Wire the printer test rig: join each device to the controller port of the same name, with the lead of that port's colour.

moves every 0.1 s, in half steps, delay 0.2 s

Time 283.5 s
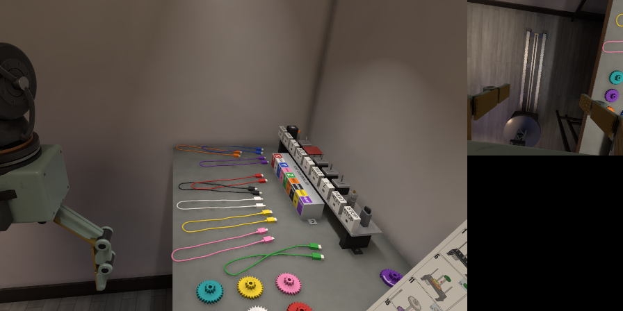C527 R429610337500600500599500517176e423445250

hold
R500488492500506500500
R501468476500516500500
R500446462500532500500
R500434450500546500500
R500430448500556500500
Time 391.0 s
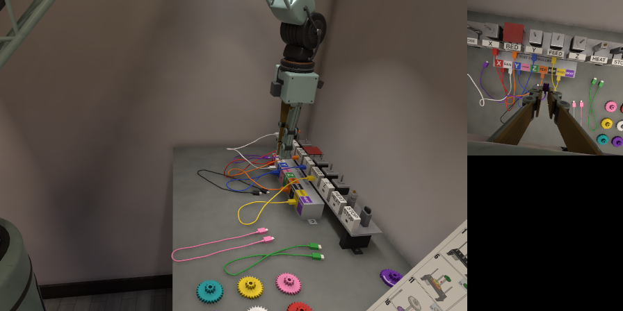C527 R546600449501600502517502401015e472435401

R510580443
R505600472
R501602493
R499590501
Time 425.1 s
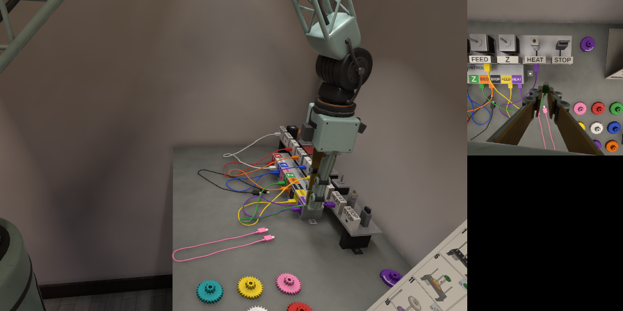C527 R560611420501600499508499400015e485440391

R524524573
R528522552
R529514528
R524508512
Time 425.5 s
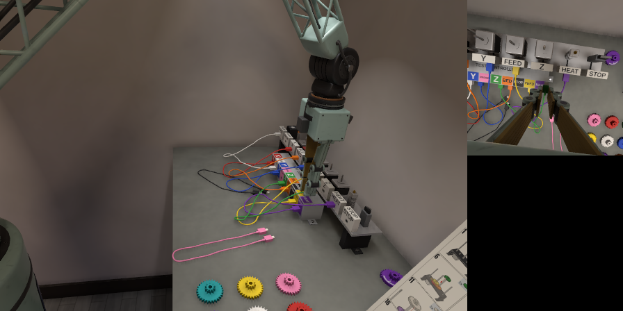C527 R563615437501600499517498401015e489447400

R514500502
hold
hold
R503500500
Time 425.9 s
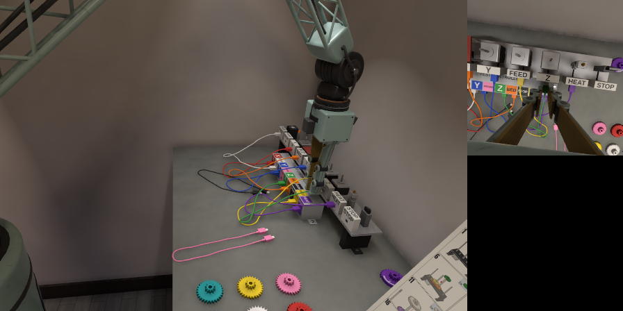C527 R567616440502600500517500401015e490449400

R507500501
R510500501
R510500501
R513502501
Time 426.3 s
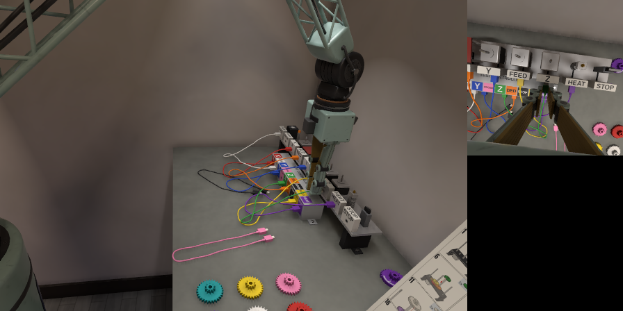C527 R568616440502600500517500401015e491450400

R516502501
R520502502
R521502504
hold
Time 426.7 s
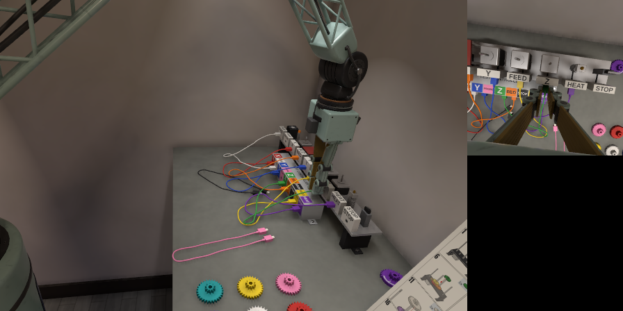C527 R569616440501600500517500401015e492451400

hold
hold
R504502501
R499502499
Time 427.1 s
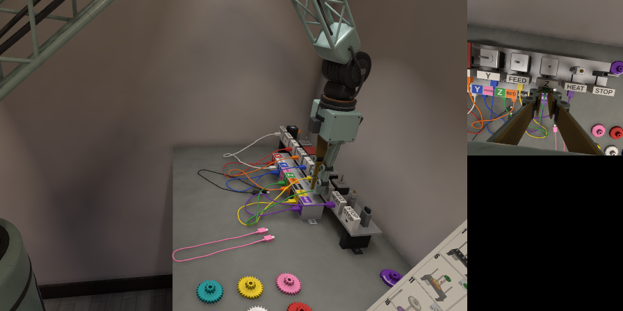C527 R570616440500600500516500401015e493452401

R496502499
hold
hold
R499500499500500503510
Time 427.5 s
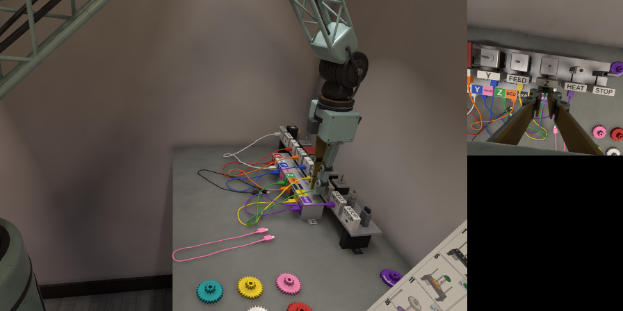C527 R570616440503600501517500401015e492450400

R500500500499500501508
hold
R500500500500500500500
hold
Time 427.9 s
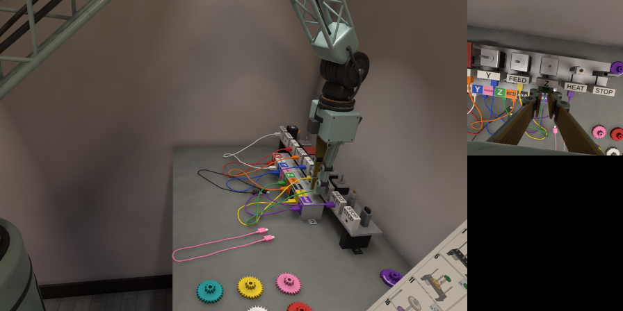C527 R570616441502600500517500401023e492451400

hold
hold
hold
R489482495
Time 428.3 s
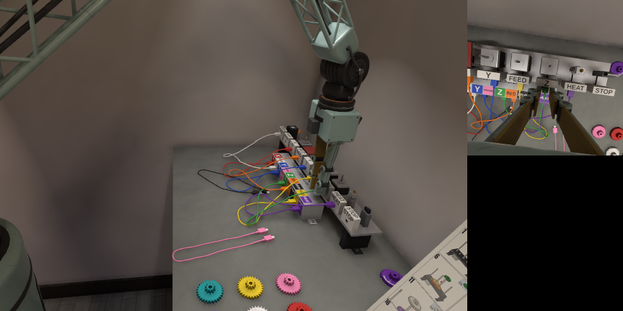C527 R570616440502600500517500401023e492451400

R474466486500500500503
R450466472500496500500
R430486458499490501500
R417500451499486501500
R412500447500484503500
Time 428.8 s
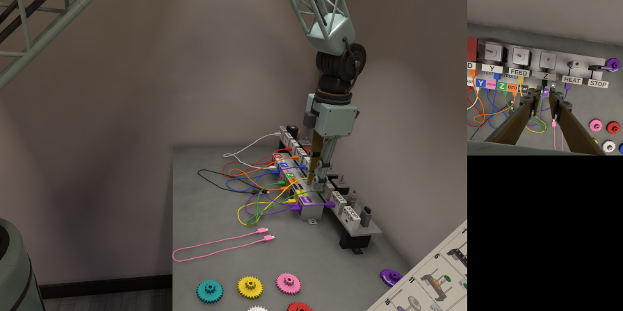C527 R561611435502600501520500402026e485443396

R412500447499482504500
R415502447497482506500
R422504454497486506500
R435506461499490504500
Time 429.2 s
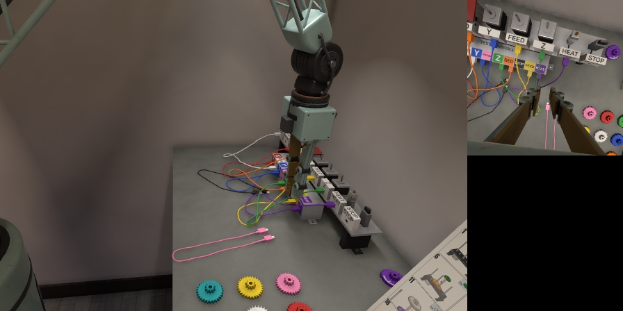C527 R545611426502600501530501405026e477433391

R454508473497494503500
R471504484497496503500
R486502492
R493502496
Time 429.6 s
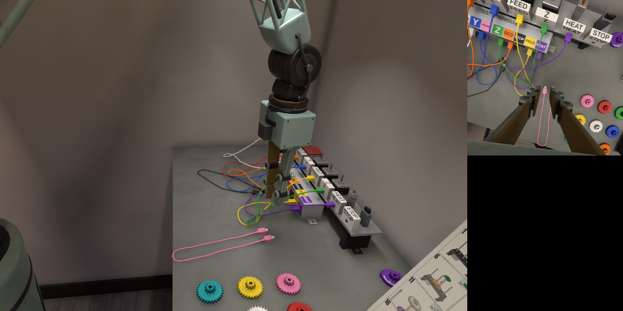C527 R533612418502600501537500407026e472430388

hold
hold
hold
hold
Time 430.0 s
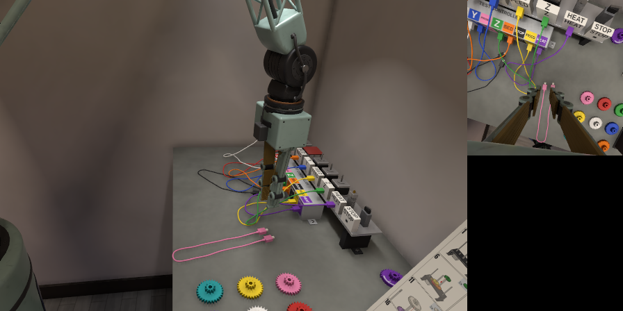C527 R532612418500600500537500407026e472430388

R491522497500500500496
R484546493
R480570492
R480580492
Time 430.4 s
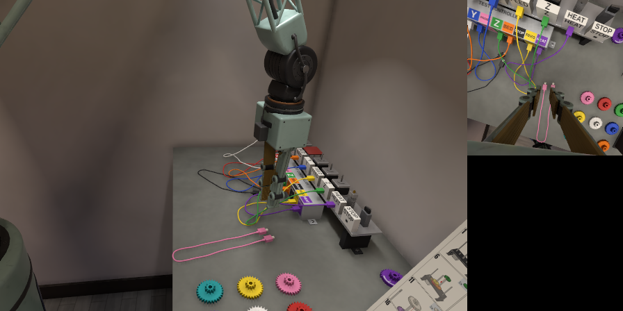C527 R531615417500600500537500407022e475432389

R487578496
R496568499
R500548500
R500532500
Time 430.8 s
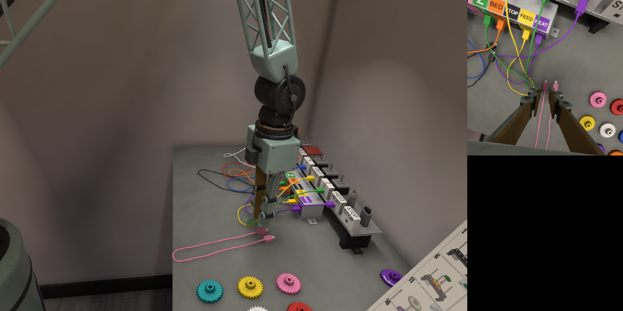C527 R528631416500600500537500407022e484440394

R500514500
hold
hold
R500500500500500500478
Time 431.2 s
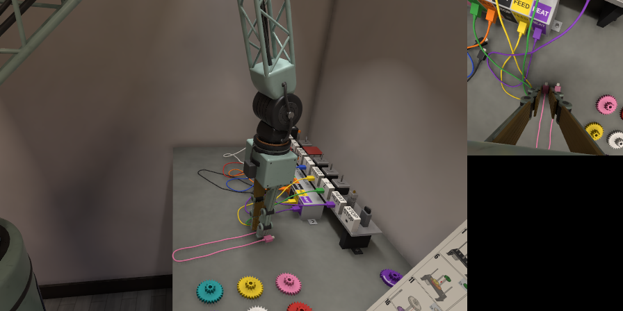C527 R527637416500600500537500407022e486443395

hold
hold
hold
hold
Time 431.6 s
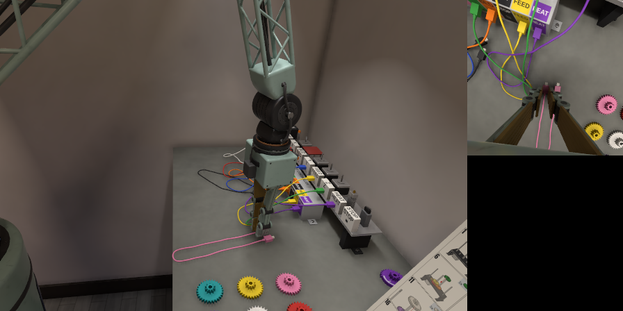C527 R527637416500600500537500407015e486443395

hold
R500472500
R500442500500502500500
R500412503500504500500
R505404513500506500500
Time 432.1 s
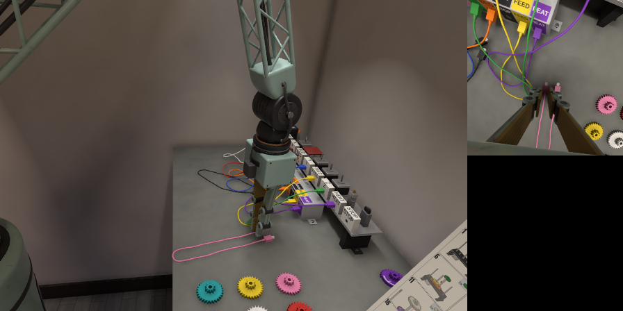C527 R527631416501600500536500407015e483439394

R512408539499510501500
R521424567499512501500
R531460593499512501500
R534486604500512500500
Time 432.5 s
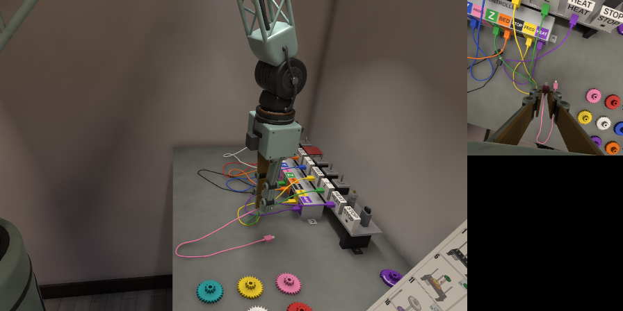C527 R530613423501600500530500405015e471430392

R537502612503512500500
R535502611504512498500
R535502611506510497500
R535504611504508496500
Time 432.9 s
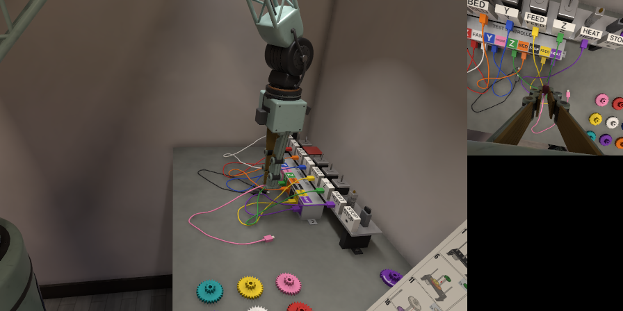C527 R536611442500600498523498403015e473436404

R535520605503506497500
R529540591503504497500
R518562559
R508572524
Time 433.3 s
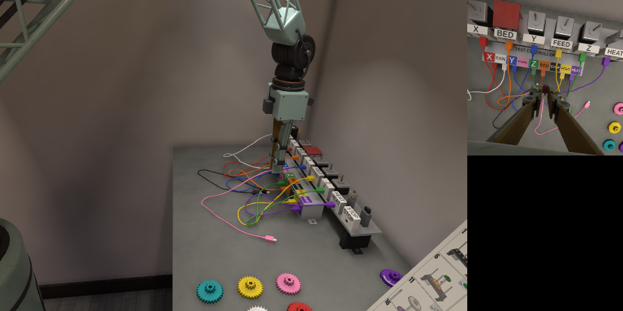C527 R543614466500600498517498401015e477446416

R502566504
R499548501
R497522511
R496508521
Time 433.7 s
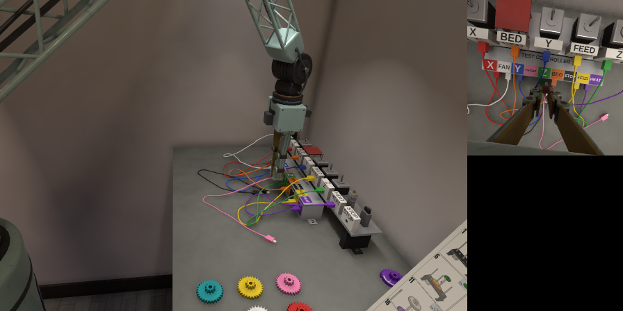C527 R544626469501600500517499401015e482454421

R492502537500500500500
R493502548
R494510544
R497518533
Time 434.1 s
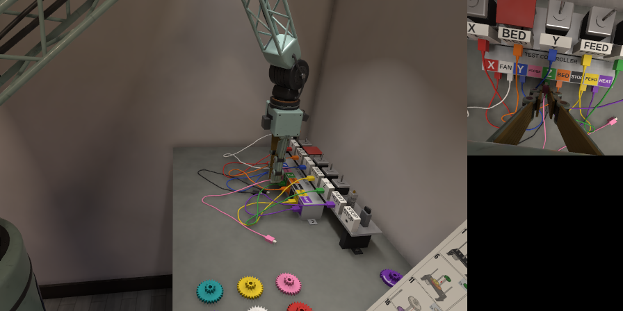C527 R543628475502600500517500401015e481456425

R503518517
R507512507
R510504501
hold
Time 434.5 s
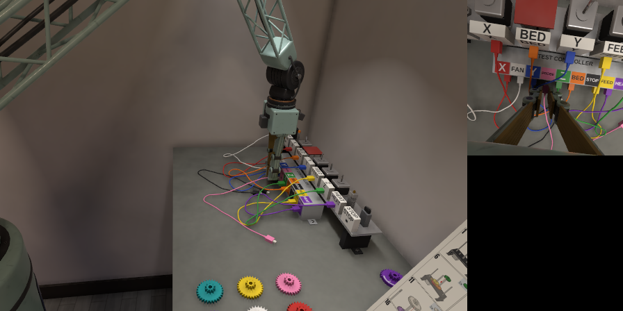C527 R543631480502600500517499401015e481459428

hold
hold
R501500501
R504500501
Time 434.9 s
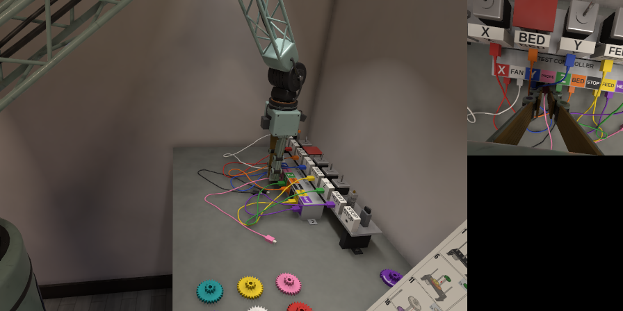C527 R544631480502600500517500401015e482459428

R507502501
R510502501
R513500501
R516500504
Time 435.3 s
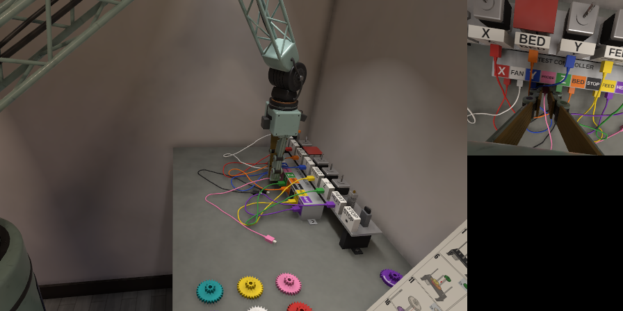C527 R545631481502600500517500401015e483460428

R518502504
R521502504
hold
hold
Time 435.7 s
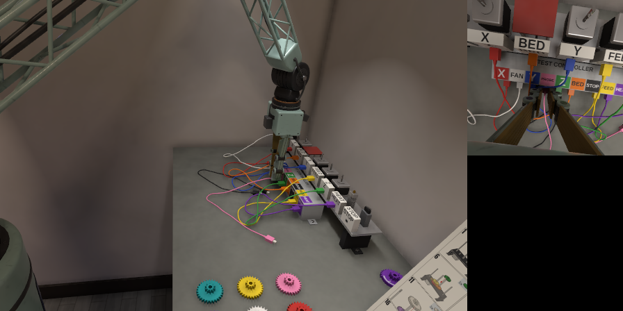C527 R546631481500600499517499401015e484462428

R511502503
hold
hold
R504502501
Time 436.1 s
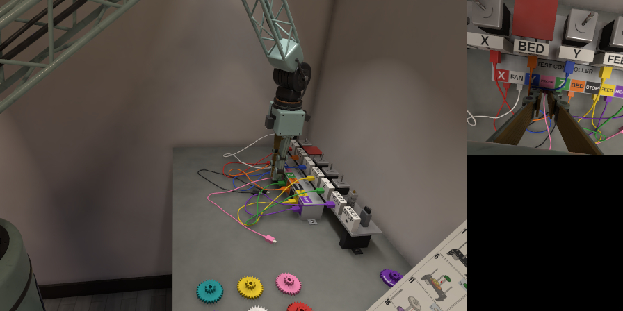C527 R547631481500600500517500401015e484462428

R497502500
R496502499
hold
hold
R499500499500500503510
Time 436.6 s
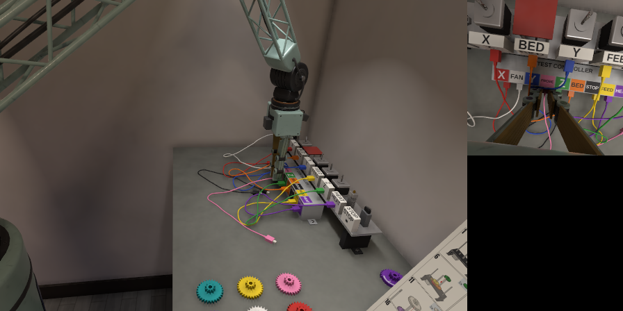C527 R547631481502600501517500401015e483460428

R499500499500502500508
hold
hold
hold
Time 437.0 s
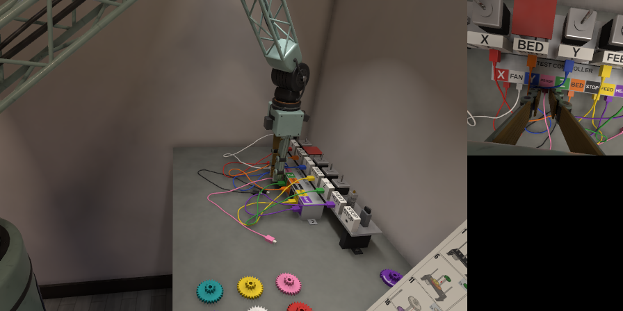C527 R547631481502600501516500401023e483461428

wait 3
R501486501
R501472496500500500503
R505472472
R507480446
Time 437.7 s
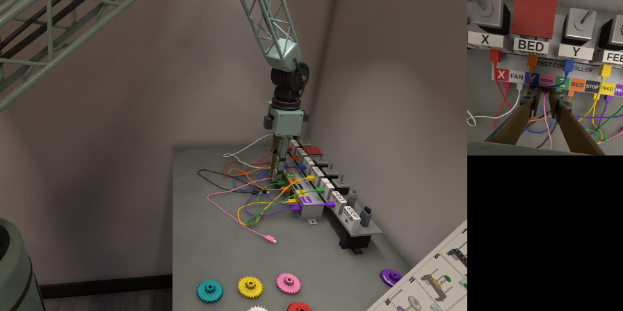C527 R547628481502600501516500401023e482459427

R508464442499504501500
R504434449499510501500
R493424444499520501500
R486436428499528501500
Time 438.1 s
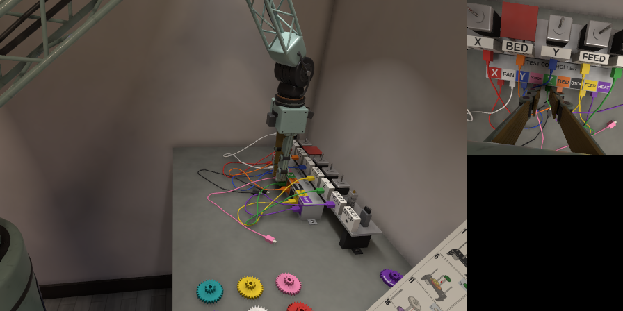C527 R548622472502600501514501401026e481451419

R481462413500534503500
R481484407500538503500
R482500403497540503500
R482498406497538503500
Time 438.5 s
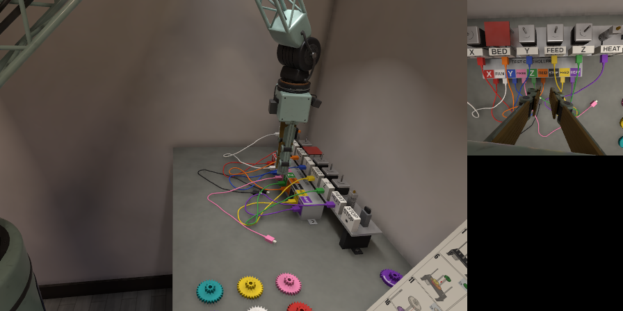C527 R545611456502600502494502400026e476440407

R481500407497538503500
R482500403497538503500
R479502400497536503500
R480502396497534503500
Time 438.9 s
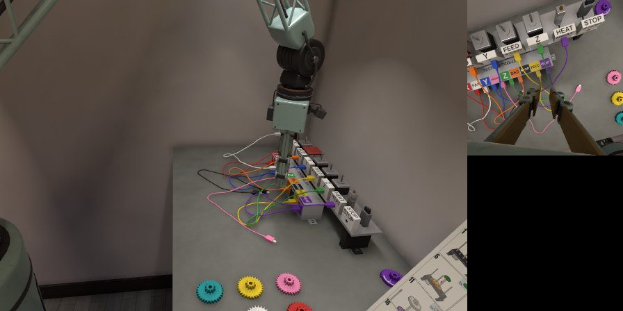C527 R541611436501600502466502406026e475435396

R481504401497530503500
R484506413497524503500
R489504437496514502500
R493504461
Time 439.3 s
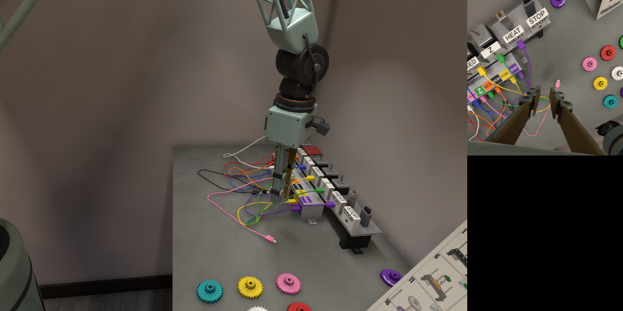C527 R538612416501600502446502416026e475430385

R495502482
R498502493
hold
R500500500499500501500
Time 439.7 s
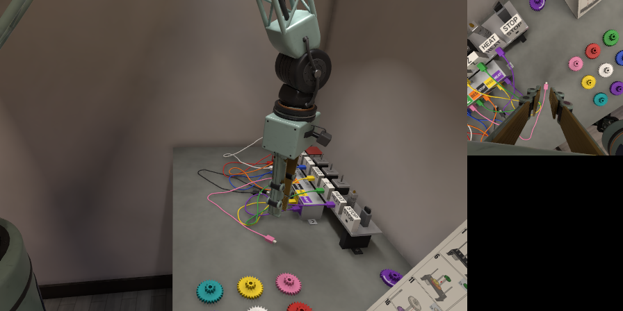C527 R536612408500600501442501418026e475430382

hold
hold
R493522504
R485546510
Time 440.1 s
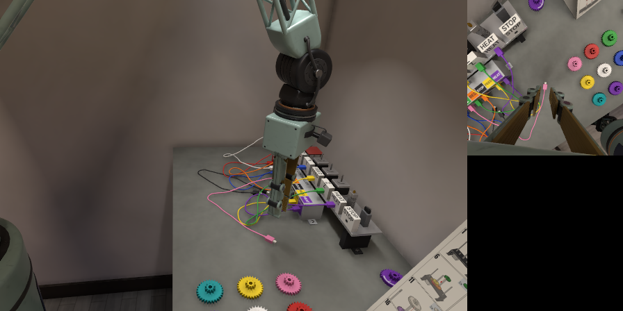C527 R536612408500600500442500418026e475430382

R479572513
R480580512500498500500
R489580506
R497570503
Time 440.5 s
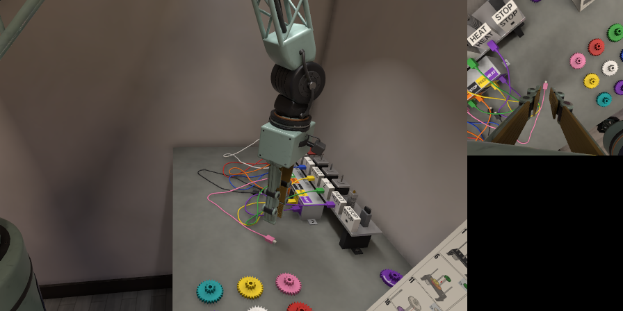C527 R533623410499600500442500418026e482436388

R499548499
R499530499
R499514499
hold
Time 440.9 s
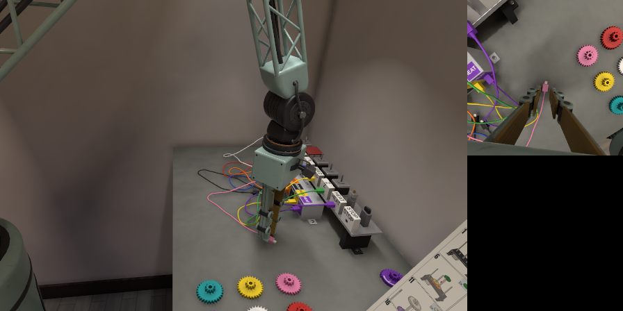C527 R532636410499600500443500418026e489444391

hold
R500498500499500499474
hold
R500500500500500500500
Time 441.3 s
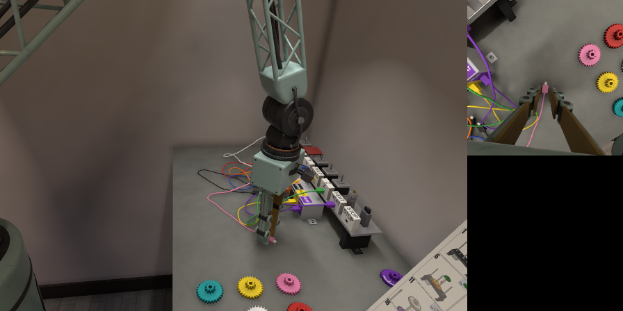C527 R532637410499600500443500418026e489444391

R500500500
hold
hold
R500474500
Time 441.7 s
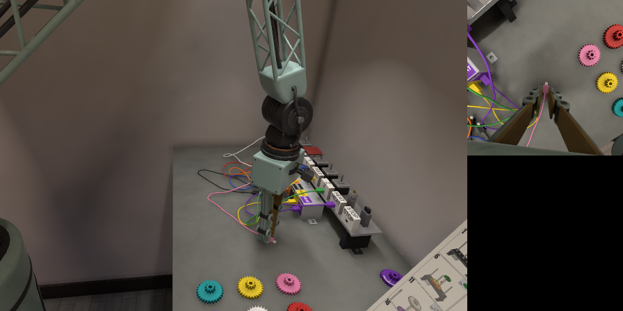C527 R532637410500600500443500418015e489444391

R501446501
R500416503500496500500
R502408510500492500500
R505410532499486501500
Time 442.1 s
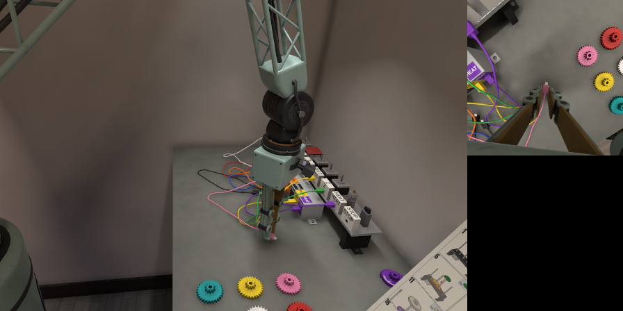C527 R532627411501600500444501417015e483437389

R509422561499482501500
R515454589499480501500
R517480604500478500500
R521500611501474499500
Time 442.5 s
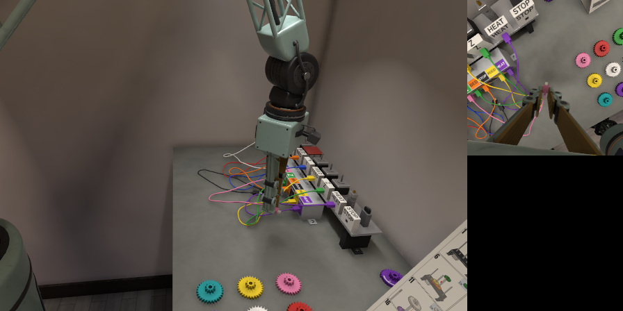C527 R534611421500600499453500412015e473431390

R520502613503474500500
R518502614504474498500
R518504614504472498500
R517502613504470498500
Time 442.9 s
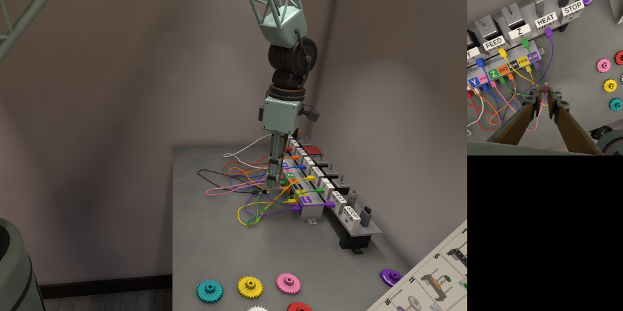C527 R537611441500600498468498405015e473436403

R518502611504472498500
R518502611504472498500
R520504613504474498500
R520504613503474497500
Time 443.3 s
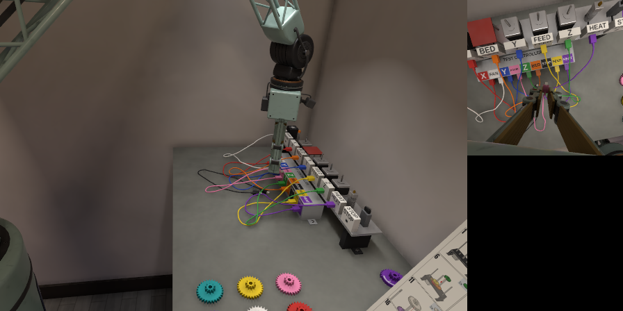C527 R541611467500600499490499401015e474444415

R518504614503476497500
R517504613504478498500
R518504611504480498500
R517508613504482498500
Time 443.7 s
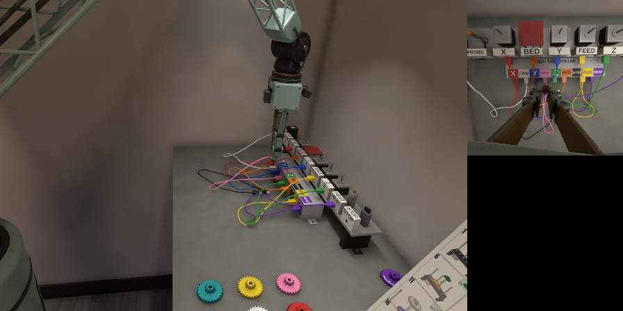C527 R544611487501600498505498400015e475454428

R515514611503486497500
R511520607
R509522597
R512520583
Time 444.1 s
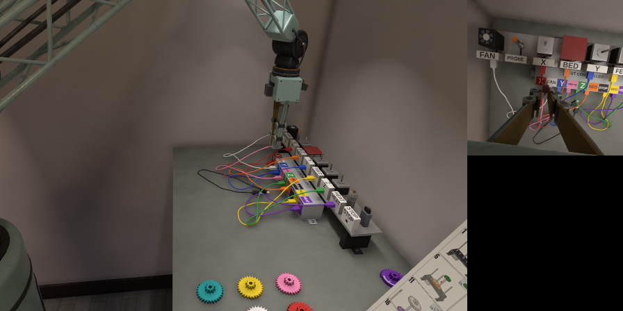C527 R547613512501600498517498401015e477467441

R517516563
R522510538
R522504515
R514502502
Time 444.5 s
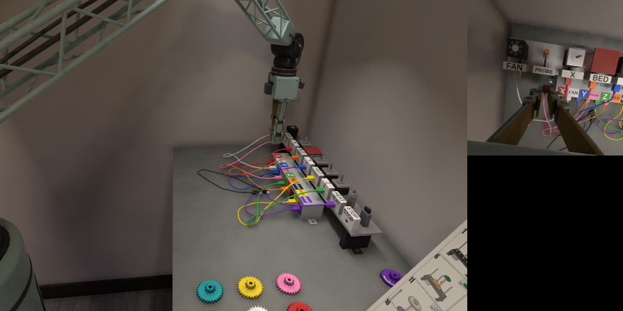C527 R550615525501600498517498401015e479478449

R506500500503500500500
hold
hold
R503500500
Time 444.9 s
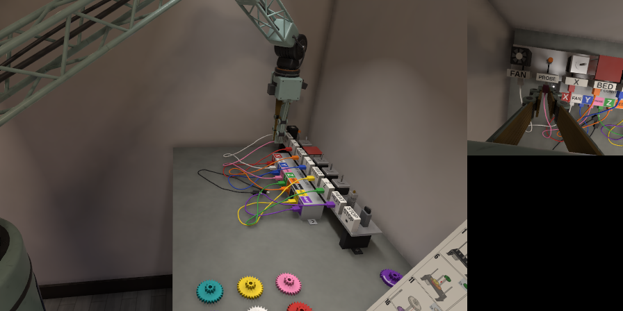C527 R552616526501600500517500401015e480478448

R507500501
R510500501
R511500503
R513500501
R516502501
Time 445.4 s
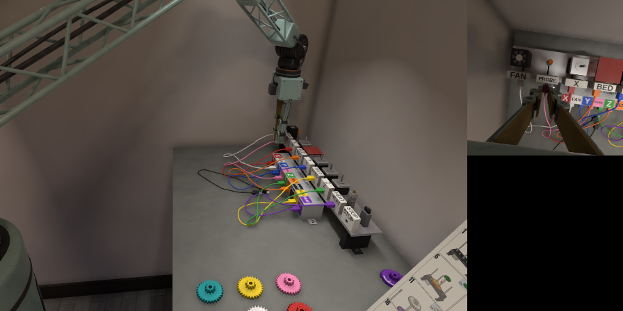C527 R554616526501600500517500401015e481480449

R520502502
R523502505
hold
R518502504
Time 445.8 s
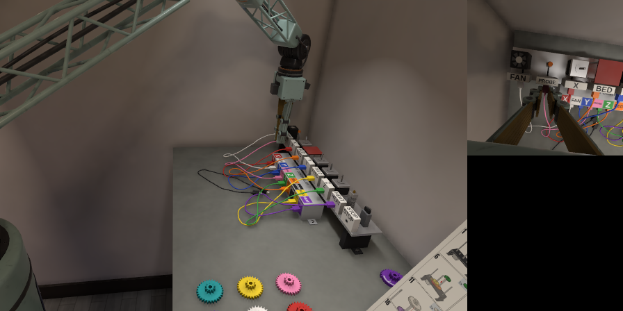C527 R555616527500600499517499401015e482482449

hold
hold
R504502501
R497502500
